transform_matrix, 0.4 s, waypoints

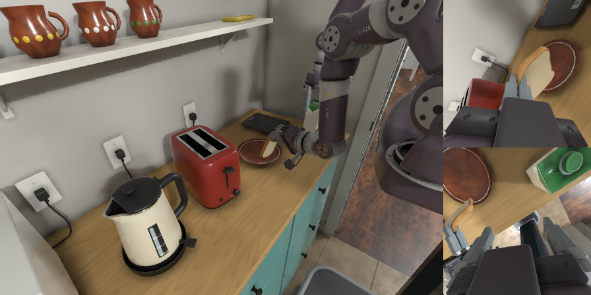R 381 -181 237, 0 0 -100, -42 -91 0, 94. L 451 -6 159, 91 -27 -32, -40 -33 -86, 7. Camera 130 616 588, 57 -60 -56, -76 -65 -7
right matrix: 0.907 -0.421 -0.003 0.381 -0.421 -0.907 -0.001 -0.181 -0.002 0.002 -1.000 0.237; gripper: 0.094
left matrix: -0.124 -0.398 0.909 0.451 -0.906 -0.329 -0.268 -0.006 0.406 -0.856 -0.320 0.159; gripper: 0.007

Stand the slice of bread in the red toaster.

right matrix: 0.907 -0.421 -0.002 0.381 -0.421 -0.907 -0.002 -0.181 -0.001 0.003 -1.000 0.237
left matrix: 0.198 -0.409 0.891 0.475 -0.681 -0.711 -0.174 0.029 0.704 -0.572 -0.419 0.241; gripper: 0.008
